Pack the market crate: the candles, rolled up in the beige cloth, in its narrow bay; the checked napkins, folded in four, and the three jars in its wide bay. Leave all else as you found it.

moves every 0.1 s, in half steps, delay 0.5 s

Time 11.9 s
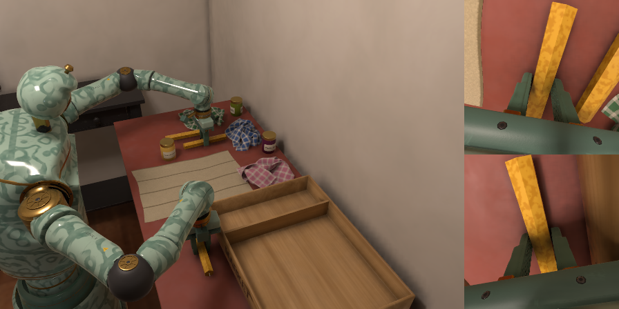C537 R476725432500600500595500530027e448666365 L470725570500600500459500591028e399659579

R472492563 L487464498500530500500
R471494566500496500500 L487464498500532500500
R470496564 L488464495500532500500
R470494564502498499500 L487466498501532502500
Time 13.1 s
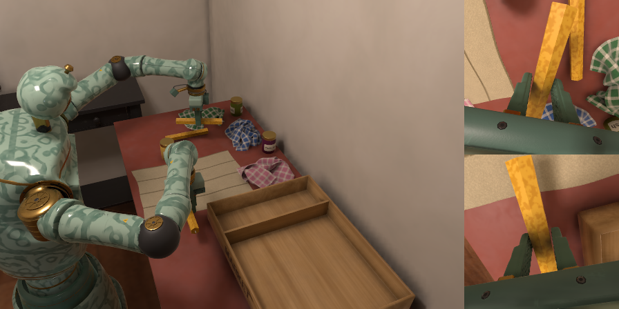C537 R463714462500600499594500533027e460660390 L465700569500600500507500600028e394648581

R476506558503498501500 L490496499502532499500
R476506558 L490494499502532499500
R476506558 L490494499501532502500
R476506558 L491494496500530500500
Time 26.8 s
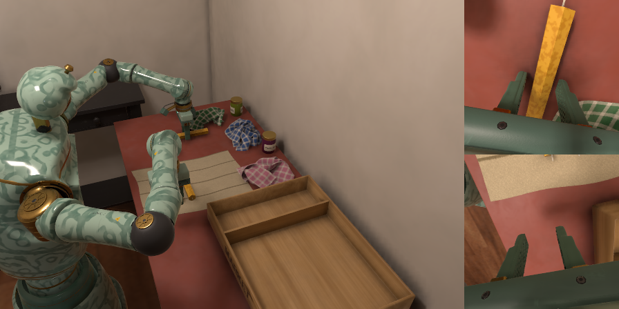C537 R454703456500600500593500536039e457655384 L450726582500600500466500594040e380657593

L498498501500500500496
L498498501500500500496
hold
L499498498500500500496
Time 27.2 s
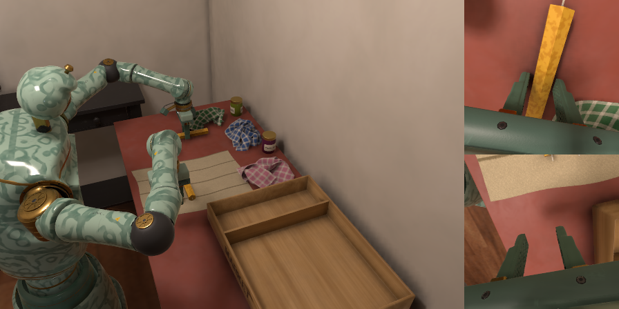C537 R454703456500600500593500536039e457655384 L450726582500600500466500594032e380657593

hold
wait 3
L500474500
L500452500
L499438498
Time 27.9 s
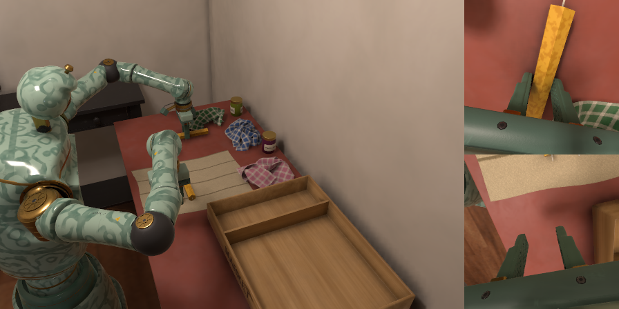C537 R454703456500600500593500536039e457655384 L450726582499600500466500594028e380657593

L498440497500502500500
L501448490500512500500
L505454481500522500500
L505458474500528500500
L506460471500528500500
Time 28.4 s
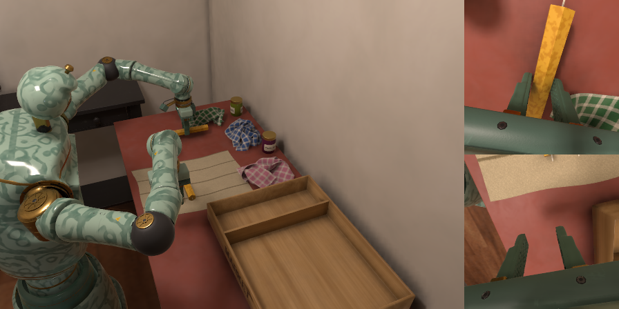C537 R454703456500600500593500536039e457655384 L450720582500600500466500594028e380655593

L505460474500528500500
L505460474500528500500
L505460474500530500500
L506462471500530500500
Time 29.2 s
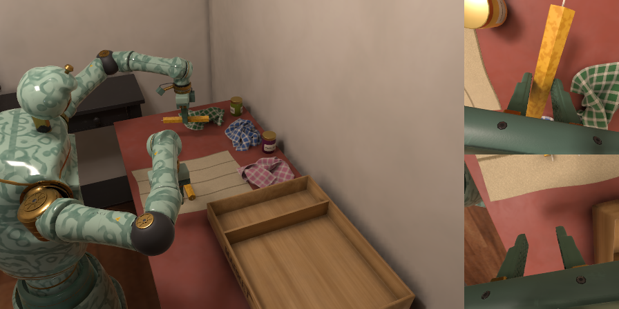C537 R454703456500600500593500536039e457655384 L452701574500600500497500600028e381647590

L503500442500536500500
L503498442500536500500
L504498444500536500500
L504498444500536500500
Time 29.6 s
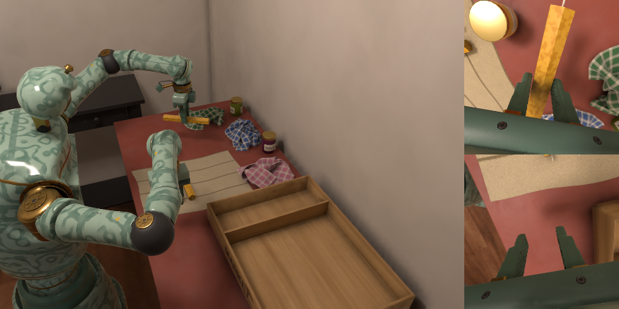C537 R454703456500600500593500536039e457655384 L454697565500600500521500598028e384645588

L504498444500536500500
L504498444500536500500
L504498444499536498500
L503500442499534498500
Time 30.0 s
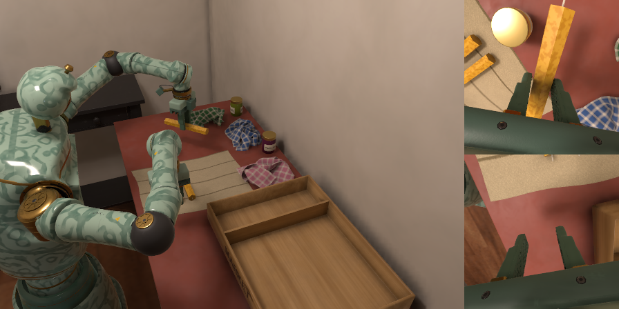C537 R454703456500600500593500536039e457655384 L455697552500600500548500588028e390646583

L503500442500534500500
L504498444500536500500
L506498443500538500500
L503502442500534500500
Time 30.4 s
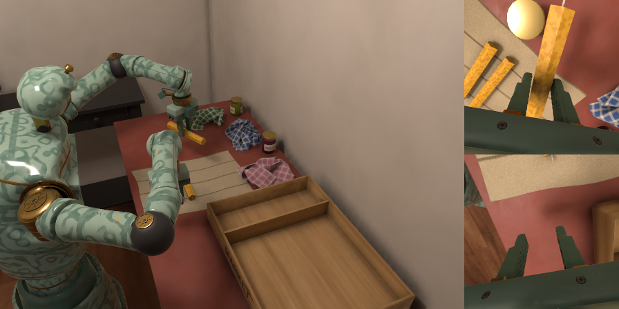C537 R454703456500600500593500536039e457655384 L456697540500600500569500572028e395646579

L495516440500522500500
L486532441499512498500
L481540439497508499500
L482542437498506501500
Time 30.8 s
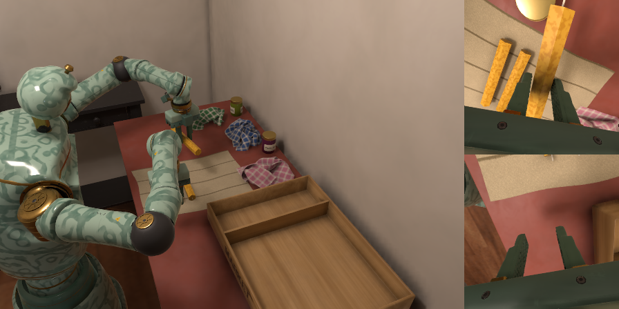C537 R454703456500600500593500536039e457655384 L457697529500600500586500552028e401647574

L482542437500506500500
L482540441
L488524463
L495508484498502501500
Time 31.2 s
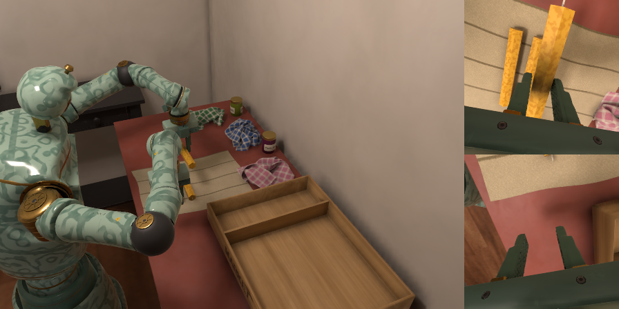C537 R454703456500600500593500536039e457655384 L455703516500600500591500541028e405650569

hold
L498498501
L498502501
L497520499
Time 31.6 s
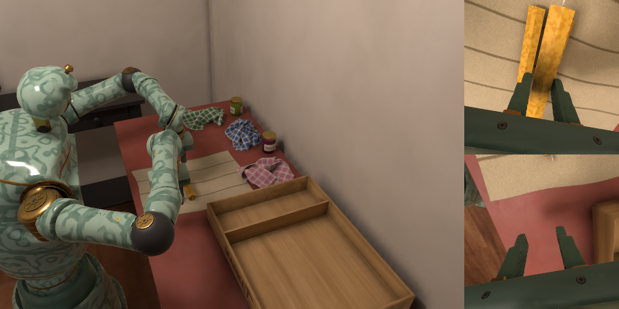C537 R454703456500600500593500536039e457655384 L452711506500600500592500539028e409653564

L497538499500502500500
L497536499
L500524500
L500516500
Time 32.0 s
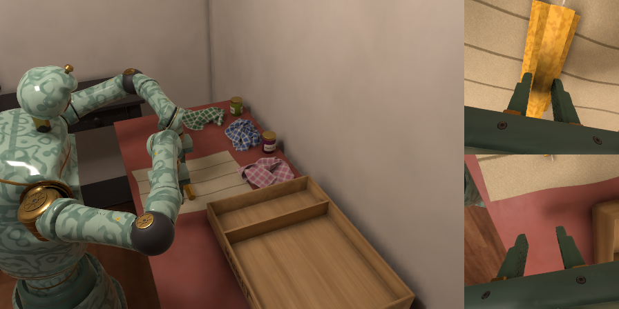C537 R454703456500600500593500536039e457655384 L452711505500600500593500538028e410654564

L498516501
hold
hold
L499498498
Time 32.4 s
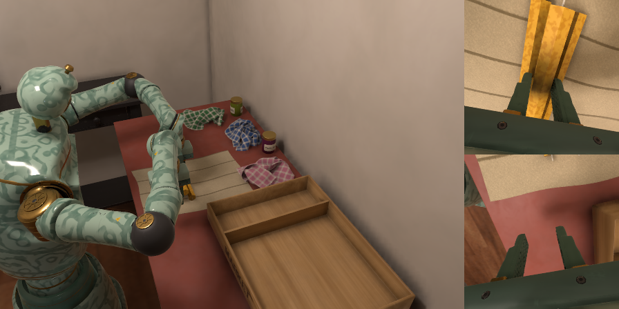C537 R454704456500600500593500536039e457655384 L452718505499600500593501537028e410658564

hold
L499500498502500499512
hold
hold
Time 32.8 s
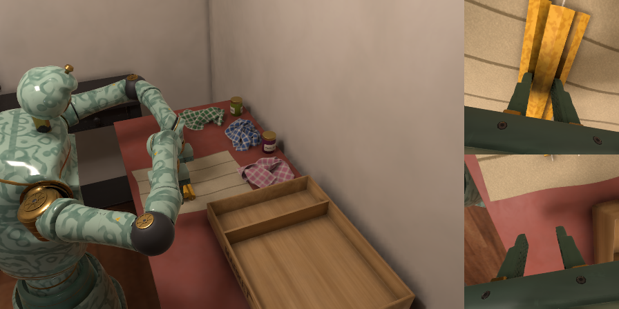C537 R454703456500600500593500536039e457655384 L452721505500600500593501537028e411660564

hold
hold
hold
L498480501
L498462501
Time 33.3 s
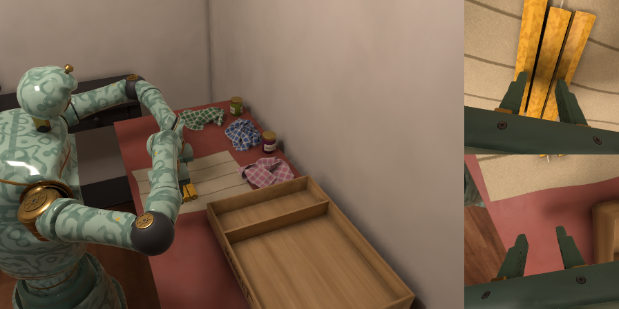C537 R454703456500600500593500536039e457655384 L452721505500600500593500537040e411660564

L500452500
L500456500
L499472498
hold
hold
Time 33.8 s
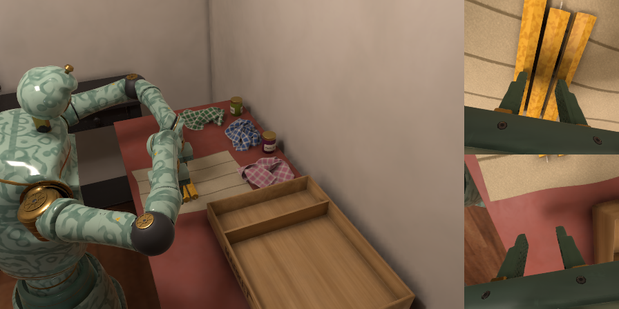C537 R454703456500600500593500536039e457655384 L452717505500600500593500537040e410658564

hold
hold
R484506509 L472498516
R471514517 L444496531
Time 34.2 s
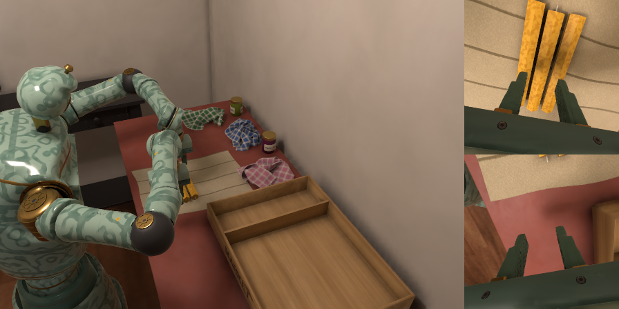C537 R454704456500600500593500536039e457655384 L452711505500600500593500537040e410654563

R462518522 L429494541500502500500
R464518521 L430494539
R465520520 L432494538
R465522523 L431498536
R456530532 L430514523
R449538544 L430534506
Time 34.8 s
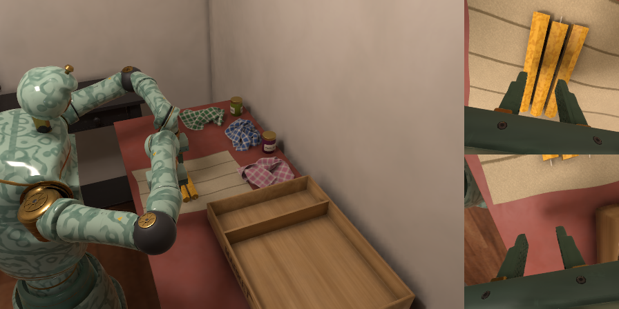C537 R451705458500600500593500536039e458655386 L447711508500600500593500537040e407653568

R448544549 L431544496
R451542547 L437542495498502501500
R467526531 L459526496
R485508511 L483510498
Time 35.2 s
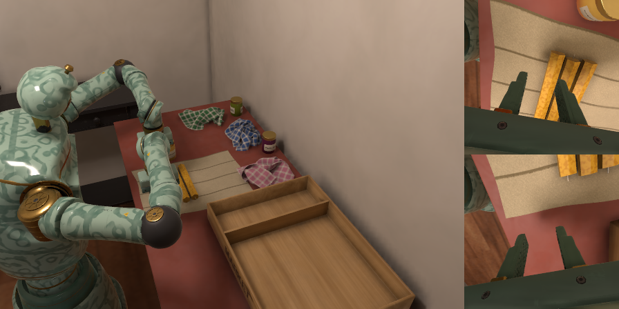C537 R443710463500600500593500536039e461659395 L431710516501600500593499536040e396652581

hold
hold
L498498501
hold
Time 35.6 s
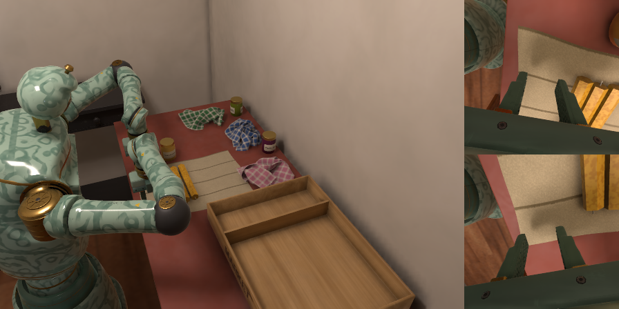C537 R434718472500600499593500536039e464663406 L419718516500600500593500536040e394655583

R497504499 L497504499
R495516499 L496516498
R492524498 L496524498
R491526496 L495524499
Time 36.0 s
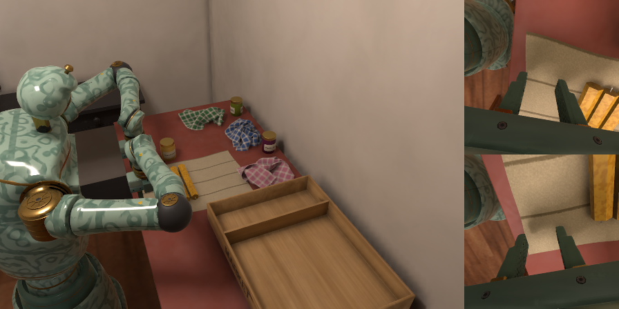C537 R432719473500600500593500536039e464664408 L417719516500600500594500535040e393656584

R494522497 L495522499
R496516498 L497516499
R499512498 L499512498
R499510498 L499510498
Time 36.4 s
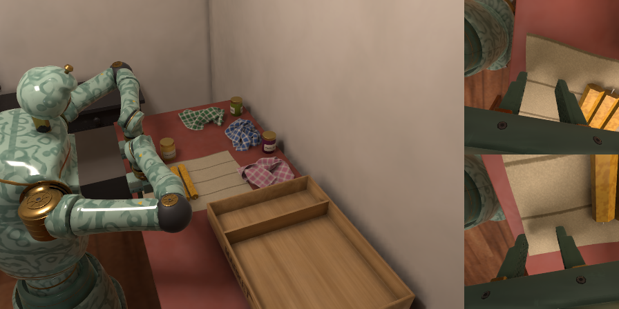C537 R432721473500600500593500536039e464666409 L416722516500600500594500535040e394658584

R500508500 L499508498
L500504500
hold
hold
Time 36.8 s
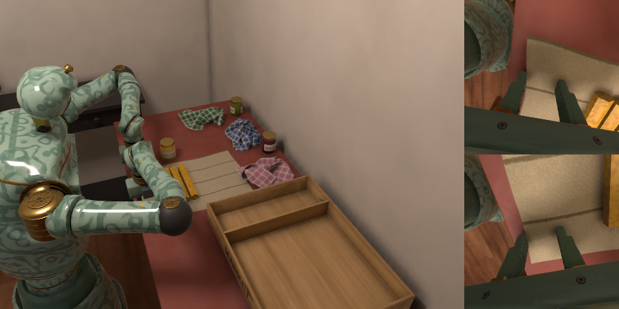C537 R431726473500600500593500536039e464668409 L416726516500600500594500535040e394660584

R500504500500500500497 L500500500500500500497
R501502502 L503502501500500500496
R504502502500500500497 L504502502500500500497
L504502502
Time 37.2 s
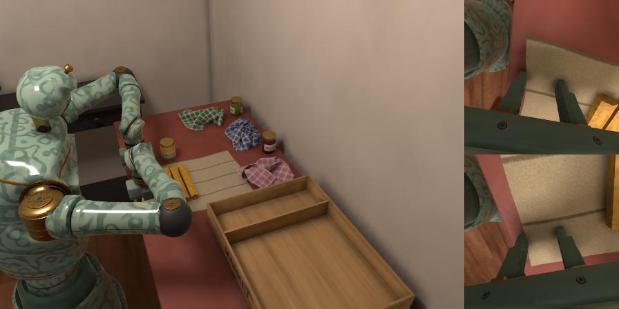C537 R431727473500600500593500536039e464669409 L416727516500600500594500535040e394661584

R505502501501500497497 L504502502500500500497
R508502502 L506502503
R508502502500500500497 L506502503502500499497
R508502502 L506502503
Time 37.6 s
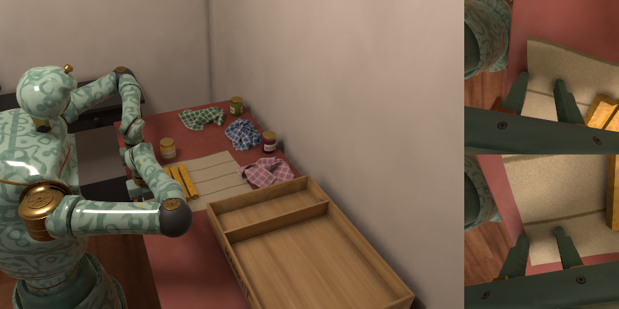C537 R431727473499600500593501536034e464669409 L416727516500600500594500535034e394661584

R508502502500502500497 L508502502500500500497
R508502502 L508502502
R508502502499500498497 L506502503500500500497
R506502503 L506502503
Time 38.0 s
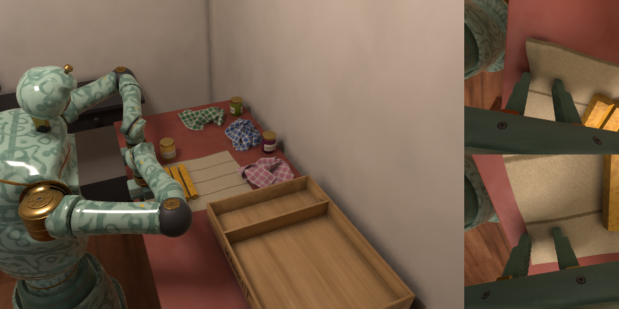C537 R432727473500600500593500536028e464668408 L417727516500600500594500535028e394661584

R504502502500500500497 L504502502500498500497
R503502501
R502502499500500500497 L500502500500500500497
hold
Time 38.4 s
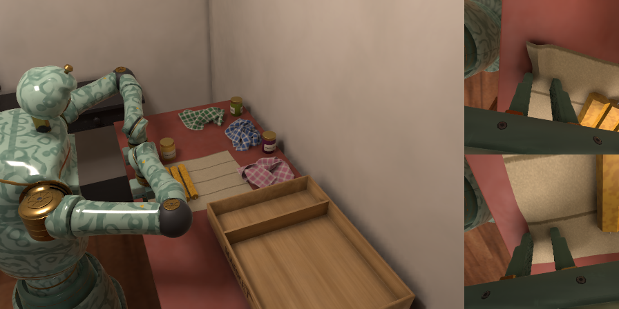C537 R434727474500600500593500536022e464668408 L419727517500600500594500535022e395662584

R500502500499500498497 L500502500500500500497
R500502500499500498493 L500502500500500500493
hold
R499502498500500500497 L497502499500500500497
